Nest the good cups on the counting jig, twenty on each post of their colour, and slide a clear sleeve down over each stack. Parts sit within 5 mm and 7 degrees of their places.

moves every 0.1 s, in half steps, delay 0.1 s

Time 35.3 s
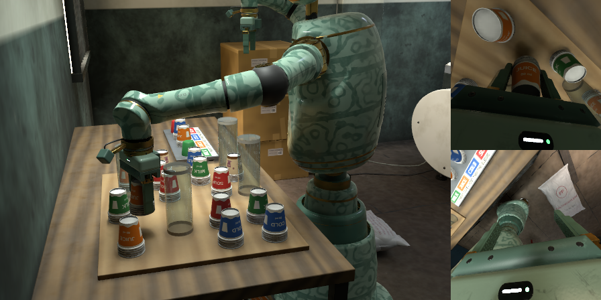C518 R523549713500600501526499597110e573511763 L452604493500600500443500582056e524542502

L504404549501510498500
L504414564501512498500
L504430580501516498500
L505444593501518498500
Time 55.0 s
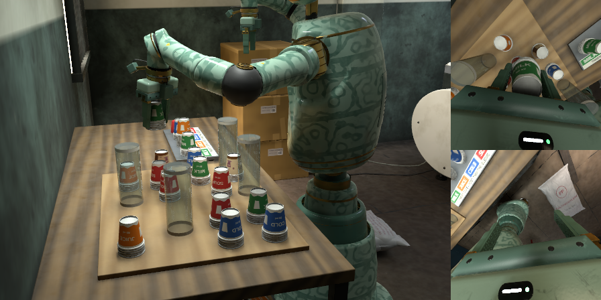C518 R523549713500600501526499597110e573511763 L453582571486599510562501579056e507545513

L531518605503486499500
L531518605502488501500
L531518605500488500500
L531520605501486498500
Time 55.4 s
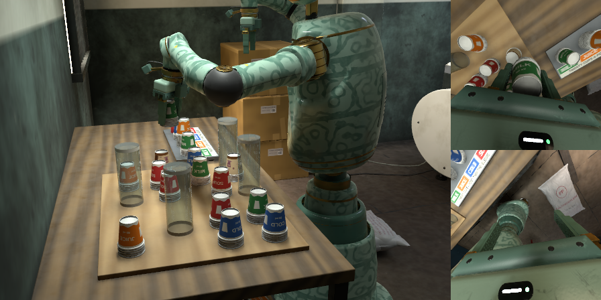C518 R523549713500600501526499597110e573511763 L459587593485599509553501585056e496548524

L531520603502486501500
L532522602502488501500
L530524596502488501500
L522524578500490500500
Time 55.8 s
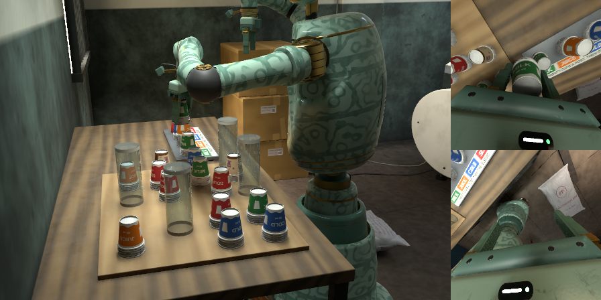C518 R523549713500600501526499597110e573511763 L465592615484598507544501590056e485549540

L516524556501494498500
L510520528503496499500
L505512509
L503506499
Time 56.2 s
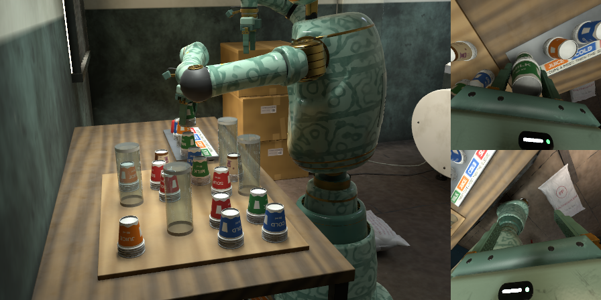C518 R523549713500600501526499597110e573511763 L468596622484599507541500591056e482551547

hold
hold
L500498500
L500500500
L500514500
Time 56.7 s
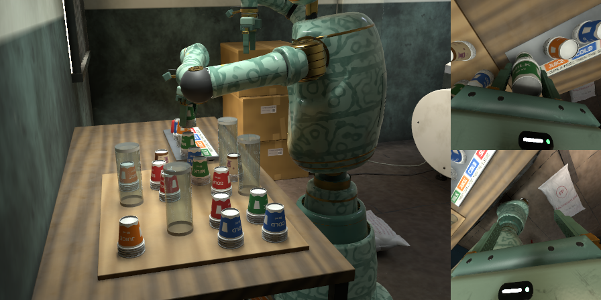C518 R523549713500600500526499597110e573511763 L468596622484598507541500591056e482551547

L501530498e504528500
L501550498
L500564500
L502562501499500502500
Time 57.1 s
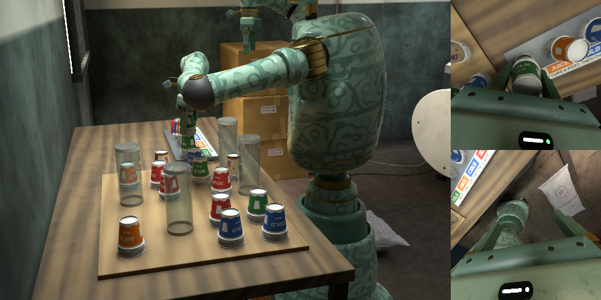C518 R523549713500600500526500597110e573511763 L468607622485599507541500591056e484559547

L503548499
L503528499
L501512498500500500513
L500504500
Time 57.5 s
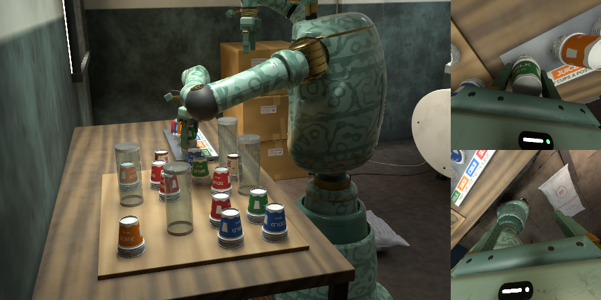C518 R523549713500600500526500597110e573511763 L468614622484598507541500591064e485563547

hold
hold
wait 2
L501472498
L500442496
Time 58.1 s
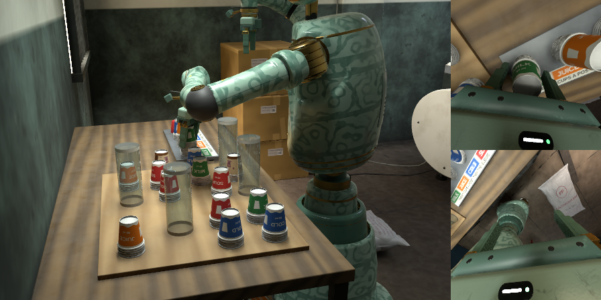C518 R523549713500600501526499597110e573511763 L468613622484599507541500591069e485562547

L501416487500496500500
L499402476500492500500
L495398459500488500500
L491404442499484502500
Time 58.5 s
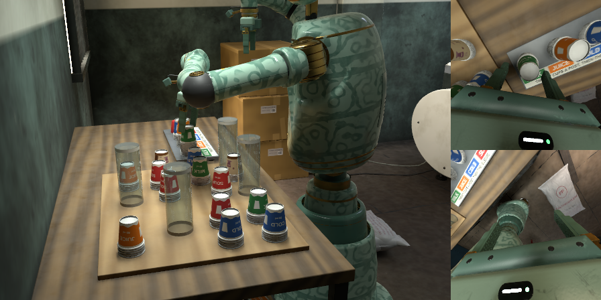C518 R523549713500600500526500597110e573511763 L467595619483598507538500593069e484548542

L489418422499478502500e528448442
L489436405499472502500e540462434
L487456393497468503500
L486474386497466503500
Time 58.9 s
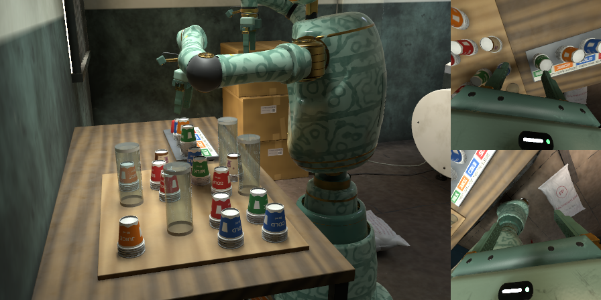C518 R523549713500600500526500597110e573511763 L465579601480598503521501598069e492539528

L485488384497466503500
L484498381497466503500
L486504380497466503500
L486506380498466504500
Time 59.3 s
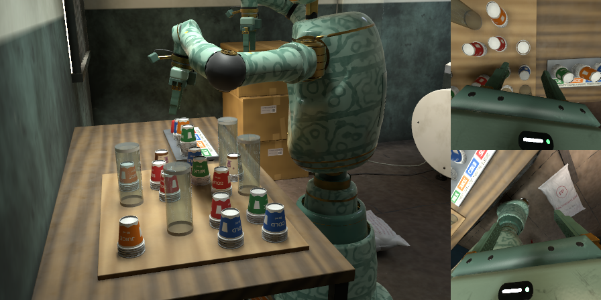C518 R523549713500600500526500597110e573511763 L462577577478597497496503600069e506538513

L486506380498466504500
L487506383497466503500
L487506383496466505500
L487506383496466505500
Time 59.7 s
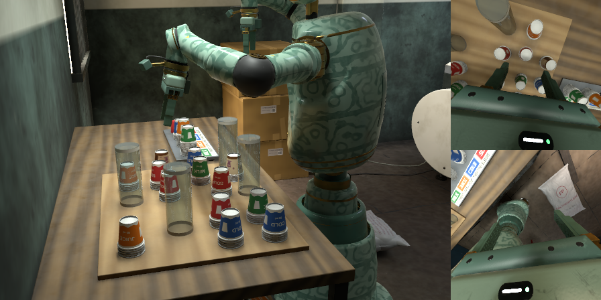C518 R523549713500600500526500597110e573511763 L458579552477597490471503596069e520539504

L487506383497466503500
L487504383498466504500
L489504383498466506500
L489506383496466505500
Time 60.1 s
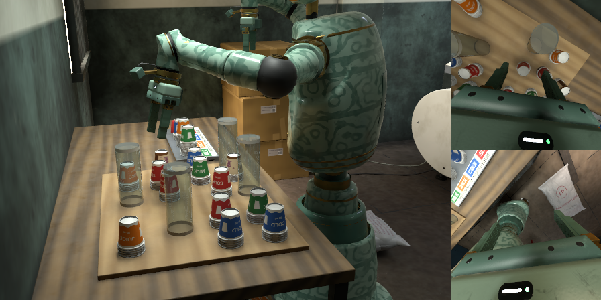C518 R523549713500600500526500597110e573511763 L455580527478596484448503585069e530539500

L489506383496466505500
L487506383498466506500
L489510383498466506500
L488516385497466503500
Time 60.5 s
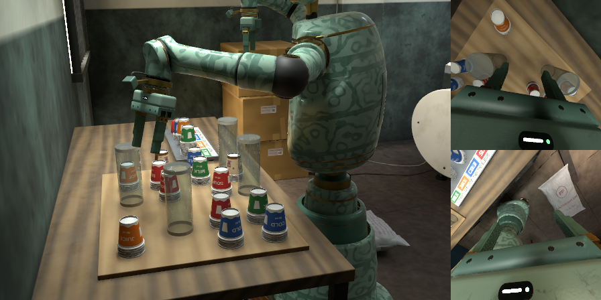C518 R523549713500600500526500597110e573511763 L453581501480595477428502570069e533538499

L489524390497468503500
L489532394496470505500
L490548403496472505500
L492560419498476506500
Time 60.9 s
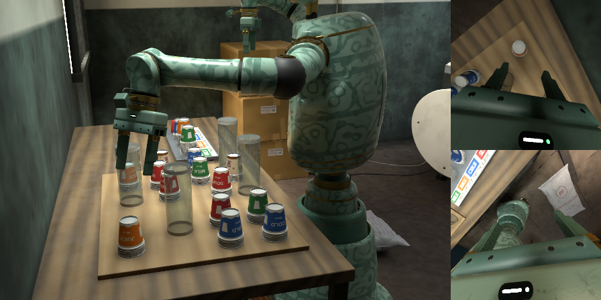C518 R523549713500600500526500597110e573511763 L450588478484595471414501551069e530540500

L493564448497484503500
L497558475
L499540493499498502500
L498520499
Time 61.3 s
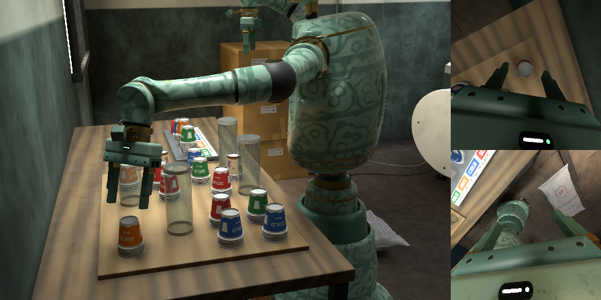C518 R523549713500600500526500597110e573511763 L449600468486594469409500542069e526542501

L499508502
hold
hold
hold
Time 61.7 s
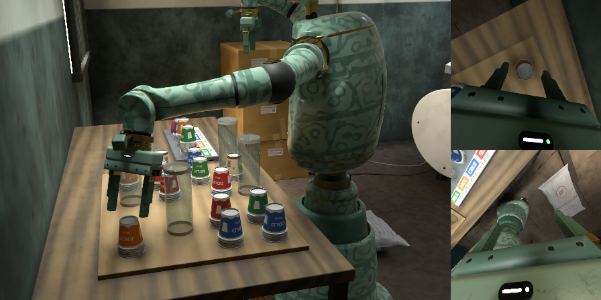C518 R523549713500600501526499597110e573511763 L449602468486594469409500541069e526542501

L498518504
L496542505
L497574503
L499592502
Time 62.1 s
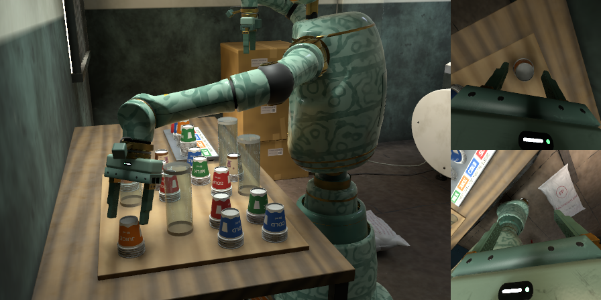C518 R523549713500600500526500597110e573511763 L448611469486594469409500541069e524544502

L502574501
L502538501
L502512501
L502502501
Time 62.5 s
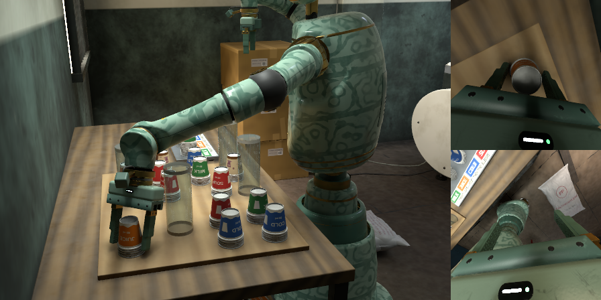C518 R523549713500600500526500597110e573511763 L448622469486594469409500541069e522547504

hold
L500500500498500499485
hold
hold
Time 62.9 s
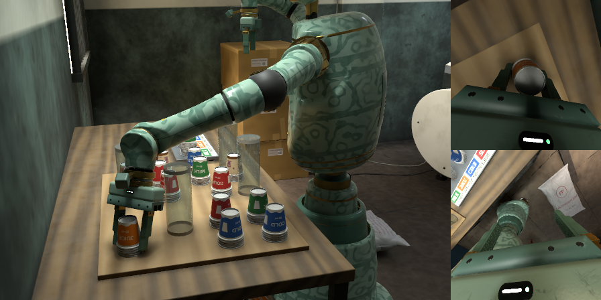C518 R523549713500600501526499597110e573511763 L448622469486594468409500541055e522547504

hold
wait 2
L502472501
L501442503
L501416509502504501500
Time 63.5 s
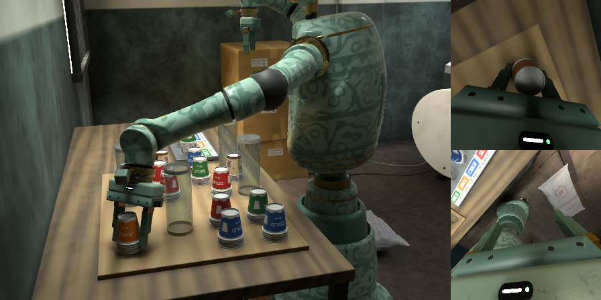C518 R523549713500600501526499597110e573511763 L448616469486594468409500541055e524545503

L501402518502506501500
L501396529500510500500
L502396542500514500500
L504404560501520498500
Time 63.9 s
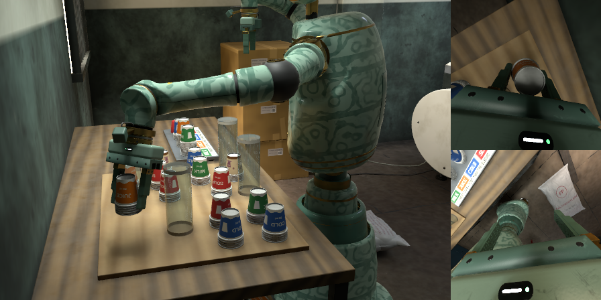C518 R523549713500600501526499597110e573511763 L449594475483594470412499548055e530540500

L504416575501524498500
L502434590501530498500
L504450601501536498500
L505468610501538498500
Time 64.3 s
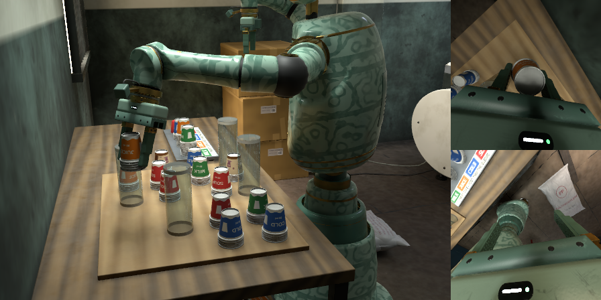C518 R523549713500600501526499597110e573511763 L450580494477594474425500566055e533538499

L505482614500538500500
L505494616503538499500
L506500617503540499500
L506502617503540499500
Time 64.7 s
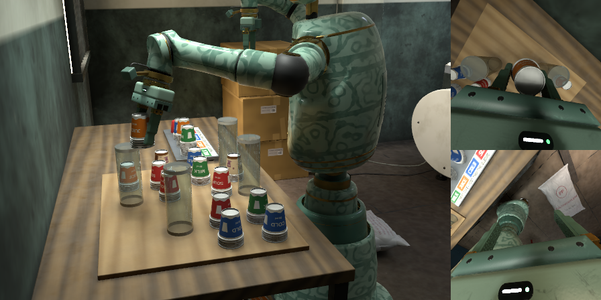C518 R523549713500600501526499597110e573511763 L451577518471594481447500585055e532538499

L506502617503540499500
L508502618501540498500
L508502620501540498500
L508502618502538501500e452506517
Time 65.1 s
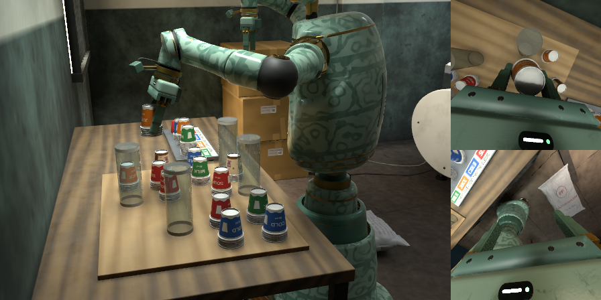C518 R523549713500600501526499597110e573511763 L453577543467594490474501596055e525540502

L509502616502538501500
L509498616500540500500
L508502618501540498500
L508502618503538499500
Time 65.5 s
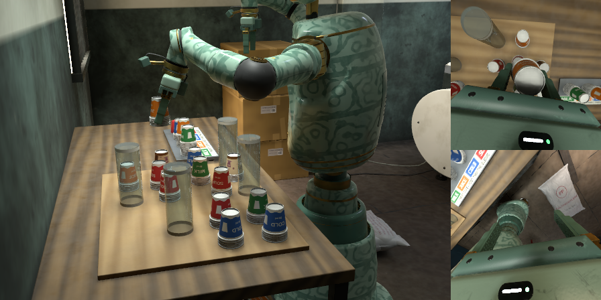C518 R523549713500600501526499597110e573511763 L455578567466594500502501600055e512542509

L509500616503538499500
L512498615500538500500
L512500615500540500500
L512500615502540501500
